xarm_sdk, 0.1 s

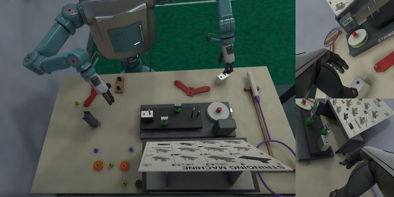R 506 -190 225, 0 0 -100, 95 33 0, 70, tips 15 4 125, 24 89 125, 7 89 125. L 494 455 138, 0 -1 -100, -100 0 0, 50, tips 15 -14 124, 23 -79 125, 6 -79 125. Base. Camera 990 -58 972, -47 6 -88, 29 95 -9
right.set_servo_cartesian([505.6, -189.6, 225.5, -179.9, 0.2, 109.1])
right.set_gripper_position(620)
right.move_thumb(14.8, 4.2, 124.6)
right.move_index(23.6, 89.1, 125.4)
right.move_middle(6.8, 89.4, 125.5)
left.set_servo_cartesian([493.8, 454.8, 137.9, 179.7, -0.3, -90.2])
left.set_gripper_position(443)
left.move_thumb(15.1, -13.9, 124.3)
left.move_index(23.5, -79.1, 125.5)
left.move_middle(6.1, -78.9, 125.3)
base.move(0.0, 0.0, 0.0)

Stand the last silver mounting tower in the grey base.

right.set_servo_cartesian([475.3, -233.0, 240.5, -179.8, -0.2, 118.3])
right.set_gripper_position(616)
right.move_thumb(14.9, 4.3, 124.6)
right.move_index(23.9, 89.3, 125.3)
right.move_middle(6.7, 89.6, 125.5)
left.set_servo_cartesian([501.9, 472.8, 108.8, 180.1, 0.0, -82.5])
left.set_gripper_position(439)
left.move_thumb(15.3, -14.7, 124.0)
left.move_index(23.5, -79.8, 125.4)
left.move_middle(6.0, -79.0, 125.2)
base.move(0.0, -0.1, 0.0)
